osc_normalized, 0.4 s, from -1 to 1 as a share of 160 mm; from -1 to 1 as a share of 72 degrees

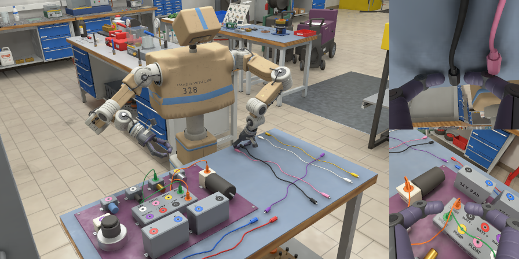R 457 -328 205, 67 55 -50, 70 -69 17, 27, tips 0 -22 130, 0 21 131. L 228 156 -5, -51 0 -86, 0 -100 0, 25, tips 0 21 130, 0 -20 130. Base. Camera 1603 -735 906, -82 37 -44, 43 90 -4

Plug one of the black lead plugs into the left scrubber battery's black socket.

[0.000, 0.000, 0.000, 0.000, 0.000, 0.000, 0.58, 0.000, 0.000, 0.000, 0.000, 0.000, 0.000, 0.006, 0.000, -0.001, 0.000, 0.000, 0.000, 0.71, 0.000, -0.033, -0.001, 0.000, 0.026, -0.003, 0.000, 0.000, 0.000]
